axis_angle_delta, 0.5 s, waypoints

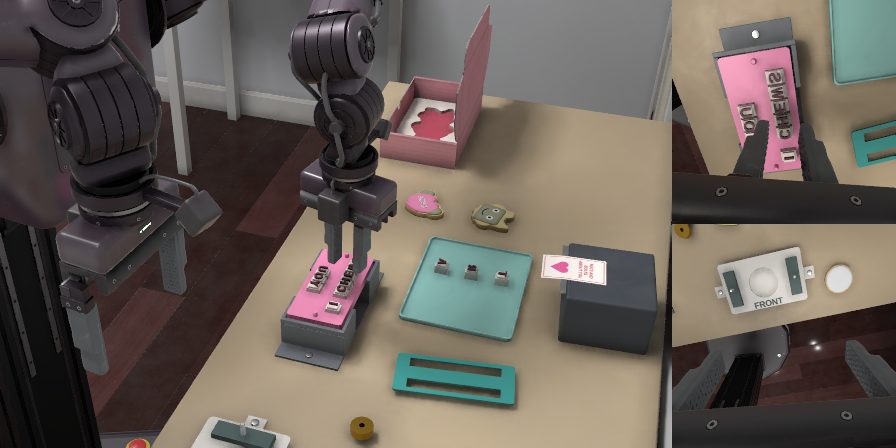R 362 -254 252, 0 0 -100, 0 -100 0, 110. L 410 97 97, 0 0 -100, 99 -12 0, 27. Base. Camera 796 -746 795, -35 74 -57, 90 43 0

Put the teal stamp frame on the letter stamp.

right position: 0.1 -0.1 -0.1
left position: 13.7 -4.6 -0.5; rotation: 0.00 0.00 -1.00 54.6; gripper: 6.8
base: 0.0 0.0 0.0
